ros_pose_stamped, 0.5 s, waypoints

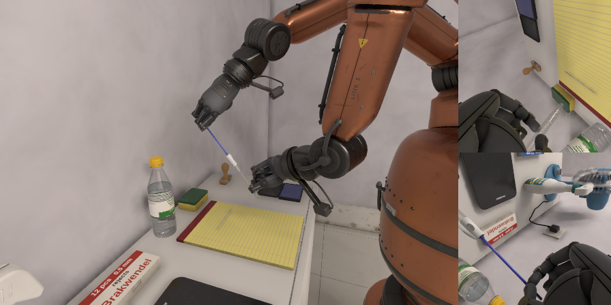R 602 236 304, 64 -25 -73, 11 97 -23, 0, tips 15 32 90, 16 44 91, 5 37 58, -9 35 51. L 506 228 172, 84 22 -50, -19 98 11, 1, tips 15 -28 91, 15 -47 92, 6 -36 60, -9 -34 54. Camera 350 711 425, 36 -88 -32, -93 -37 -3
right_pose: {position: {x: 0.6020, y: 0.2358, z: 0.3043}, orientation: {x: 0.010, y: 0.929, z: -0.129, w: 0.346}}
right_gripper: {position: 0.0000}
right_thumb: {thumb_x: 0.0147, thumb_y: 0.0324, thumb_z: 0.0900}
right_index: {index_x: 0.0159, index_y: 0.0439, index_z: 0.0909}
right_middle: {middle_x: 0.0054, middle_y: 0.0365, middle_z: 0.0578}
right_ring: {ring_x: -0.0086, ring_y: 0.0347, ring_z: 0.0515}
left_pose: {position: {x: 0.5059, y: 0.2280, z: 0.1724}, orientation: {x: -0.056, y: 0.865, z: 0.095, w: 0.489}}
left_gripper: {position: 0.0006}
left_thumb: {thumb_x: 0.0151, thumb_y: -0.0282, thumb_z: 0.0908}
left_index: {index_x: 0.0155, index_y: -0.0467, index_z: 0.0918}
left_middle: {middle_x: 0.0057, middle_y: -0.0362, middle_z: 0.0605}
left_ring: {ring_x: -0.0085, ring_y: -0.0340, ring_z: 0.0539}

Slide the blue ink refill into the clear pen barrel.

right_pose: {position: {x: 0.5790, y: 0.2348, z: 0.2738}, orientation: {x: 0.011, y: 0.929, z: -0.129, w: 0.346}}
right_gripper: {position: 0.0001}
right_thumb: {thumb_x: 0.0148, thumb_y: 0.0337, thumb_z: 0.0899}
right_index: {index_x: 0.0158, index_y: 0.0422, index_z: 0.0900}
right_middle: {middle_x: 0.0054, middle_y: 0.0365, middle_z: 0.0577}
left_pose: {position: {x: 0.5059, y: 0.2279, z: 0.1724}, orientation: {x: -0.056, y: 0.865, z: 0.095, w: 0.489}}
left_gripper: {position: 0.0000}
left_thumb: {thumb_x: 0.0151, thumb_y: -0.0294, thumb_z: 0.0904}
left_index: {index_x: 0.0156, index_y: -0.0449, index_z: 0.0911}
left_middle: {middle_x: 0.0057, middle_y: -0.0363, middle_z: 0.0607}
left_ring: {ring_x: -0.0085, ring_y: -0.0338, ring_z: 0.0532}
